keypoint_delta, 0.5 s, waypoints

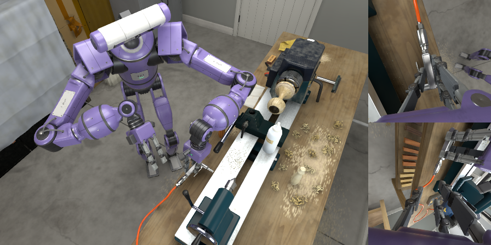R -172 901 499, 38 70 -61, 68 -65 -33, 36. L -15 991 516, -14 98 -10, -76 -4 65, 22. Camera 1050, -4 79 61, 100 6 0

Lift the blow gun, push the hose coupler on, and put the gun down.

R500500500 L493531496504503512527499493
